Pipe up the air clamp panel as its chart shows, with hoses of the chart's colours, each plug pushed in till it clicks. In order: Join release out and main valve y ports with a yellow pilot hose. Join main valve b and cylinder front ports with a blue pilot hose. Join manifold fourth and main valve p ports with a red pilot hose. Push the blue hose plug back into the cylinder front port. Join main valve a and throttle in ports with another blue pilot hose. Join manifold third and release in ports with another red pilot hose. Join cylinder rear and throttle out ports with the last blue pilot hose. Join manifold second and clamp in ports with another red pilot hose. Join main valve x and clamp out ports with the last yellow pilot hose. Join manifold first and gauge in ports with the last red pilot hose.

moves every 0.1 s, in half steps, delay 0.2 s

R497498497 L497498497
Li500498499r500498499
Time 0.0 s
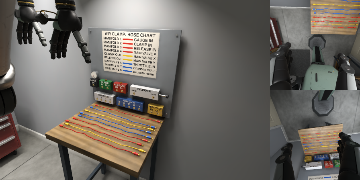C522 R446524389499600501412499547126t500425645i523574647m500574647r477574647e457463313 L383517437499600500588501452126t500576645i523426647m500426647r477426647e311456413

Li500490495r500490495
L497500500i500486493r500486493
R497500500 Li500480489r500480489
Li500485491r500485491
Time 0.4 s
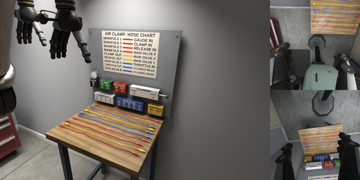C522 R446524388499600501412499547126t500425645i523574647m500574647r477574647e457463313 L383517437499600500588501452126t500576645i523421644m500426647r477421644e312456412

Li500487491r500487491
Li500491493r500491493
hold
hold
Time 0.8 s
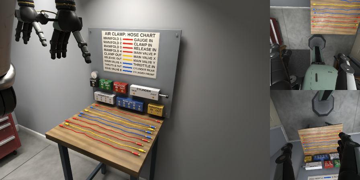C522 R446524389499600501412499547126t500425645i523574647m500574647r477574647e457463313 L383517438499600500588501452126t500576645i523401633m500426647r477401633e312456412

Ri500503499r500503499
Ri500511495r500511495
Ri500517491r500517491
Ri500519489r500519489
Ri500516489r500516489
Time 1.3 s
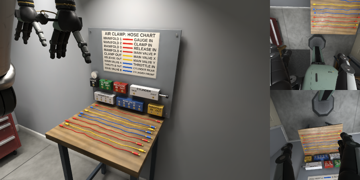C522 R446524389499600501412499547126t500425645i523580644m500574647r477580644e457463313 L383517437499600500588501452126t500576645i523398630m500426647r477398630e312456413

Ri500512491r500512491
Ri500508493r500508493
Ri500505496r500505496
hold
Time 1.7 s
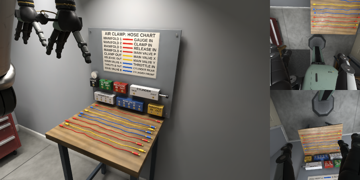C522 R446524389499600501412499547126t500424645i523599632m500574647r477599632e457463313 L383517437499600500588501452126t500576645i523398630m500426647r477398630e312456413

R497492497 L497494497
R497478497e499480501 L497480497e501482499
R496462498e500464503 L497462497e501464501
R496452498e498454504 L496450498e504456499
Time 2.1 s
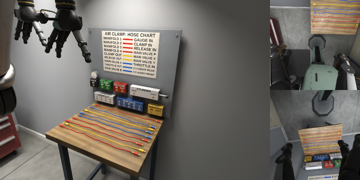C522 R446523389499600501412499547126t500424645i523603629m500574647r477603629e457462313 L383516437499600500588501452126t500576645i523398630m500426647r477398630e312456412

R499448499e493454504 L496448498e508456490
R499452499e494456503 L497454500e506458495
R497458500e501458501 L499460499e501460501
R496474498e513466502 L497474497e493466517
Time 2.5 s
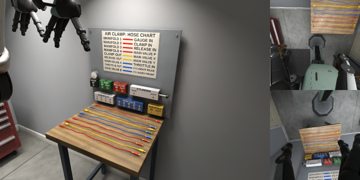C522 R446513389499600501412499547126t500424645i523603629m500574647r477603629e456454313 L383506437499600500588501452126t500576645i523398630m500426647r477398630e312447411

Re513482502 L497486500e495480515
R499498499
hold
L497498497
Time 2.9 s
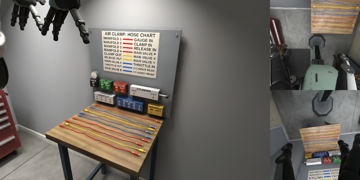C522 R446508389499600501412499547126t500424645i523603629m500574647r477603629e457446313 L383501437499600500588501452126t500576645i523398630m500426647r477398630e311440413

hold
hold
R499498499
R503498497501502499500
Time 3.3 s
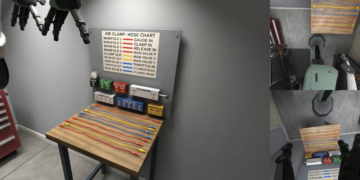C522 R446508389499600501412499547126t500424645i523603629m500574647r477603629e457447313 L383501437499600500588501452126t500576645i523398630m500426647r477398630e311440413

R512498495503504500500
R520498493504508502500
R527498489506510500500e507508478
R535498485508510500500e504510472
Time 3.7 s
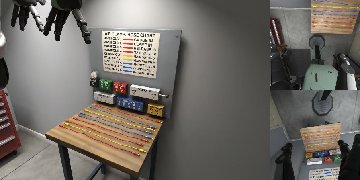C522 R448508388499600502413498549126t500424645i523603629m500574647r477603629e458447312 L383501438499600500588501452126t500576645i523398630m500426647r477398630e311440413

R539500484508512500500e509514468
R545504481510514502500e513518467
R551506479510516502500e515522463
R555510474511518503500e516526458
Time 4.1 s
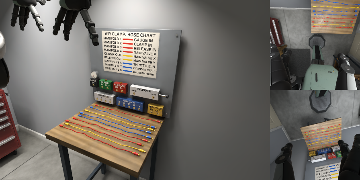C522 R457508386498600508418494557126t500424645i523603629m500574647r477603629e460450305 L383501437499600500588501452126t500576645i523398630m500426647r477398630e311440413

R557514473511518503500e518530457
R557520470510518505500e519536456
R557526468511518506500e521542454
R558532466511518506500e524546454
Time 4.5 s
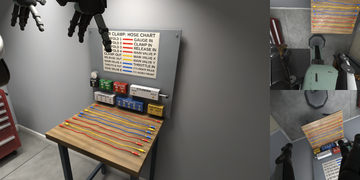C522 R470511381497599516426486566126t500424645i523603629m500574647r477603629e463456296 L383501437499600500588501452126t500576645i523398630m500426647r477398630e311440413

R557542467511520509500e525552456
R552550472509518510500e528558459
R547558474509516510500e529562463
R541566479509514510500e529566466
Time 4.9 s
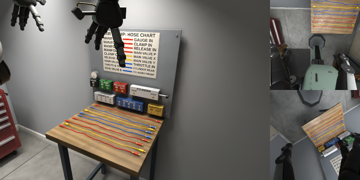C522 R483520374492596525438475575126t500424645i523603629m500574647r477603629e469467286 L383501437499600500588501452126t500576645i523398630m500426647r477398630e311440413

R532576485509514513500e531572472
R523580493508512515500
R513584502506508513500
R504592510504504513500e537576499
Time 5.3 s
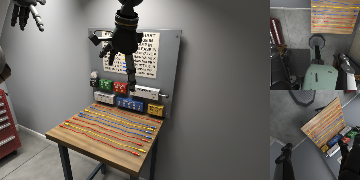C522 R492535370486593533449464579126t500424645i523603629m500574647r477603629e475482278 L384501437499600500588501452126t500576645i523398630m500426647r477398630e311440413

R495592518504502513500e536576508
R484592528502500511500e537576515
R474590534501496513500e540574526
R464586538499494511500e536566534
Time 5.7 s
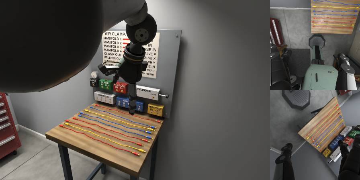C522 R493556373477590537456456579126t500424645i523603629m500574647r477603629e483498277 L384501437499600500588501452126t500576645i523398630m500426647r477398630e311440413

R455584543498492507500e536566543
R450578546498488504500e536560546
R444574545497486503500
R441570542496486501500
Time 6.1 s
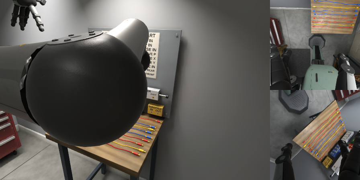C522 R485575382468588534455454577126t500424645i523603629m500574647r477603629e491514284 L384501437499600500588501452126t500576645i523398630m500426647r477398630e311440413

R441562539494484500500e527534562 Le504498499
R440558538494482497500e526526568
R440556535493480493500e524518575
R443554527492480491500e519510572
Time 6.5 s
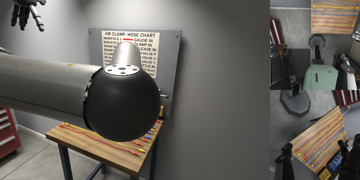C522 R474590391464589528448456573126t500424645i523603629m500574647r477603629e497523296 L384501438499600500588501452126t500576645i523398630m500426647r477398630e311440412

R451546520493482490500e516506569
R458542513494482487500e512498564
R466538507494484487500e511490563
R474532504494484484500e508484560
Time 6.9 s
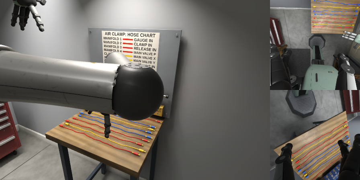C522 R462602397467593517434464566126t500424645i523603629m500574647r477603629e502526312 L383501438499600500588501452126t500576645i523398630m500426647r477398630e311440412

R480530502494484484500e504482558
R487528498494486484500e502482552
R494524497495486483500e499478550
R499520496495488483500e499478544
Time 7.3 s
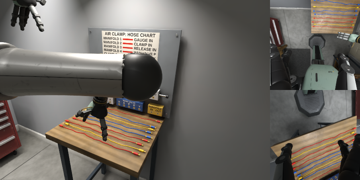C522 R458610398476597509423475559126t500424645i523603629m500574647r477603629e503523324 L383501437499600500588501452126t500576645i523398630m500426647r477398630e311440412

R503514494495490483500e496476541 Le503500503
R506512492495490486500e497476535
R509510492495492486500e497474532
R512508492496494487500e496480525
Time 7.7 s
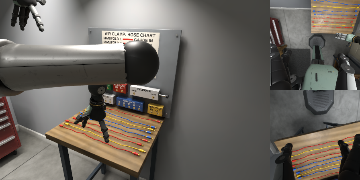C522 R459614397487599504416487553126t500424645i523603629m500574647r477603629e503518334 L384501437499600500588501452126t500576645i523398630m500426647r477398630e311440412

R510506493498494489500e495482524
R507504493499494490500e493488522
R506500495498496491500e498488515
R504500496e495492515
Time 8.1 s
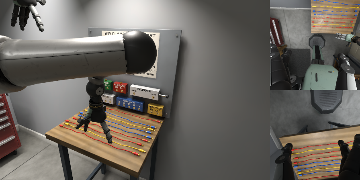C522 R462616395496600501413496549126t500424645i523603629m500574647r477603629e502513339 L383501437499600500588501452126t500576645i523398630m500426647r477398630e311440412

R501500499499500496500
hold
hold
hold
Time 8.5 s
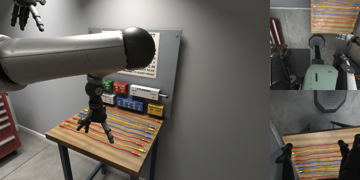C522 R463617395500600500412500547126t500424645i523603629m500574647r477603629e501511342 L383501437499600500588501452126t500576645i523398630m500426647r477398630e311440412

hold
R496498498
R494496497
hold
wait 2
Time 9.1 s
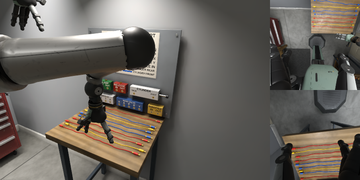C522 R463616394500600500412500547126t500424645i523603629m500574647r477603629e501511342 L383501437499600500588501452126t500576645i523398630m500426647r477398630e311440412

Rt500503500m500498500 L490516501500486500500t500497500m500503500e488506516
Rt500506500m500494500 L483538505500470500500t500494500m500506500e473512530
Rt500509500m500491500 L473562511500452500500t500491500m500509500e459520545
Rt500510500m500490500 L465582515500438500500t500490500m500510500e457532563
Rt500510500m500490500 L464594517500426500500t500490500m500510500e458546579
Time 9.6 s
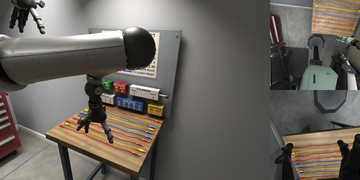C522 R463616394500600500412500547125t500428645i523603629m500571647r477603629e501511342 L382505438499600500593501462125t500572645i523398630m500429647r477398630e308441415

Rt500508500m500490500 L464598517500422500500t500492500m500510500e463552579
Rt500506499m500489499 L464600517500420500500t500494500m500511500e465554572
Rt500506499m500489499 L462600515500420500500t500494500m500511500e468554564
Rt500506499m500489499 L461598514500420500500t500494499m500511499
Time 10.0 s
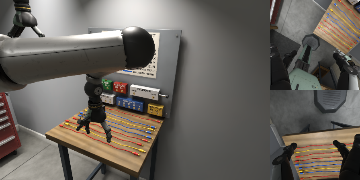C522 R463616394500600500412500547101t500439646i523603629m500558647r477603629e501511342 L375524442499600500599501512101t500561646i523398630m500442647r477398630e299450430

Rt500507500m500490496 L461598514500420500500t500493499m500511494
R497498500500498500500t500508500m500489491 L462596515500422500500t500492499m500511490
Rt500509500m500489487 L462598518501420501500t500492500m500511487e484552542
Rt500509497m500490489 L464598517501422501500t500491497m500510489e484550536
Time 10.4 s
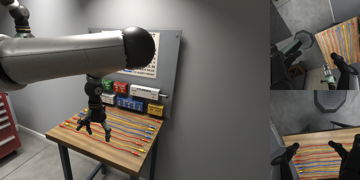C522 R463616394500600500412500547081t500445645i523603629m500544645r477603629e501511342 L367546445499600499575501566080t500554645i523398630m500456645r477398630e292462443

Rt500509493m500490493 L462598515500422500500t500491493m500510493e484554536
Rt500509491m500490497 L462598515500420500500t500491490m500510497e481564539
Rt500509488m500491499 L462596515501422501500t500491488m500510499e481570539
Rt500509489m500490499 L461598516501422501500t500490489m500510500e486570532
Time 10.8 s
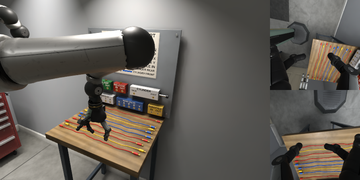C522 R463616395500600500412500547056t500456643i523603629m500530632r477603629e501511342 L360568450499600499525501597056t500544643i523398630m500470631r477398630e288474451

Rt500509493m500495500 L464596517503422500500t500490493m500505500e485562525
Rt500508497m500495500 L462596515503422500500t500492497m500505500e485560522
Rt500507499m500497500 L462598515500422500500t500493500e481574520
Rt500506501 L465594515500424500500t500494501e478582517
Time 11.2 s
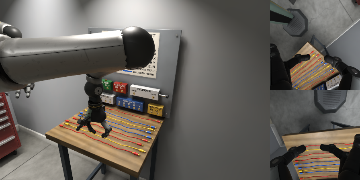C522 R463616395500600500412500547033t500468629i523603629m500519630r477603629e501511342 L352589454499600499467500594033t500532629i523398630m500481630r477398630e284489458

Rt500506501 L467586514503430500500t500494500e478578512
Rt500505500 L473568511503446500500t500495500e481558506
Rt500505500 L481546506501462499500t500495500
Rt500505499 L490522501501480499500t500495500
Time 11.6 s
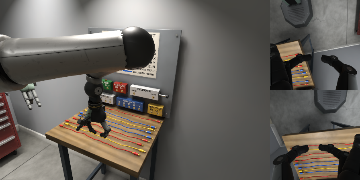C522 R463616395500600500412500547023t500475629i523603629m500517630r477603629e501511342 L345610457499600499422500562022t500524629i523398630m500484630r477398630e279505461

Rt500500499m500499500 Lt500499499i500499499m500502499r500499499
Rt500503498i500498502m500493497r500498502 L500498497t500496497i500501501m500508496r500501501
Rt500501500i500500501m500499500r500500501 Lt500498500i500499499m500499500r500499499
Rt500501500m500499500 Lt500497499i500500499m500503499r500500499
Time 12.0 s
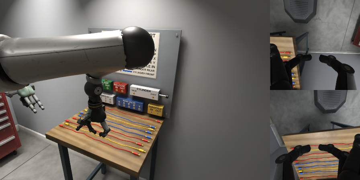C522 R462616395500600500412500547018t500480629i523603629m500516630r477603629e501511342 L342617458500600500412500547017t500520629i523399630m500484630r477399630e277510461

Rt500502501m500503502 Lt500500501i500498498m500496502r500498498
R500500497 L499496499t500500501i500497497r500497497
Ri500501499r500501499 L499496496i500497498r500497498
Rm500501500 Li500496496r500496496
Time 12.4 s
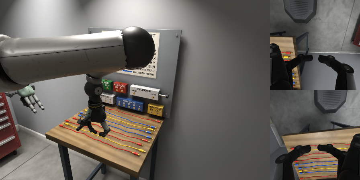C522 R463616395500600500412500547015t500481629i523602630m500514630r477602630e501511342 L342617458500600500412500547012t500517628i523401632m500487629r477401632e277510461

Li500498498r500498498
R500498500i500502498r500502498
hold
B502498500
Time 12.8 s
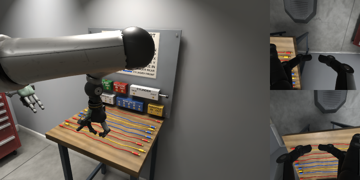C522 R463617394500600500412500547015t500482629i523601631m500516631r477601631e501511342 L342616458500600500412500547015t500518629i523398629m500485630r477398629e277510461

L499498499 B509493501
B519486503
R506502500501500501500 B529479505
B537472506
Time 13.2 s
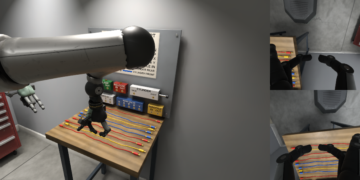C522 R464616395500600500412500547015t500483629i523601631m500516631r477601631e503511343 L343616459500600500412500547016t500518629i523398629m500485630r477398629e279510462

B544467506
B548464507
B551462508
B552461508
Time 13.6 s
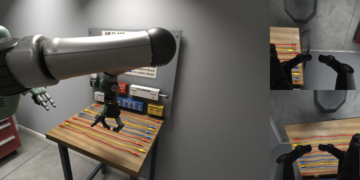C522 R481617406500600500411500545015t500483629i523601631m500516631r477601631e520512353 L359616467500600500411500546016t500518629i523398629m500485630r477398629e294510469

B551462508
B548464507
B542469506
B535474505
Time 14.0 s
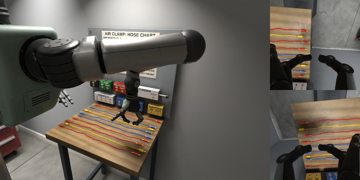C522 R504616420500600500410500543015t500483629i523601631m500516631r477601631e545511369 L381616479500600500410500544016t500518629i523398629m500485630r477398629e316510479

L491498495500500500500 B527479505
B518486503
B508494501
hold
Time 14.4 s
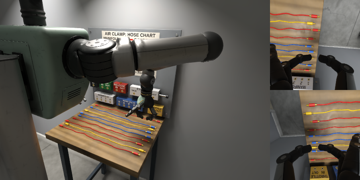C522 R521617431499600500409499541015t500483629i523601631m500516631r477601631e562511380 L397616488500600500409500542016t500518629i523398629m500485630r477398629e331510487

hold
hold
hold
hold
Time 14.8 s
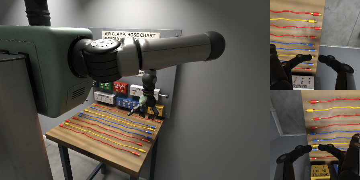C522 R523616432500600500409500541015t500483629i523601631m500516631r477601631e564511381 L399616489500600500409500542016t500518629i523398629m500485630r477398629e333510488

hold
L500498497
hold
hold
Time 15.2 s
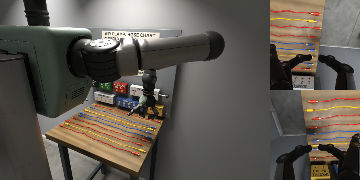C522 R523617433500600500409500541015t500483629i523601631m500516631r477601631e564511382 L399616489500600500409500542016t500518629i523398629m500485630r477398629e334510488

hold
E512504
E534510
E552515
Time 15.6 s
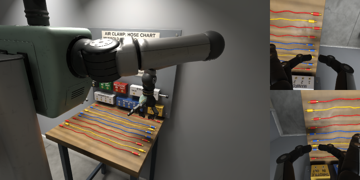C522 R523616433500600500409500541015t500483629i523601631m500516631r477601631e564511382 L399616489500600500409500542016t500518629i523398629m500485630r477398629e334510488

E553515
E536511
hold
hold
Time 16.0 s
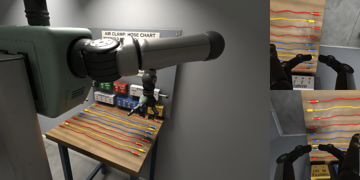C522 R523616433500600500409500541015t500483629i523601631m500516631r477601631e564511382 L399616489500600500409500542016t500518629i523398629m500485630r477398629e334510488

hold
hold
hold
hold
R503514505503500501500 L506512508501500497500e499518503
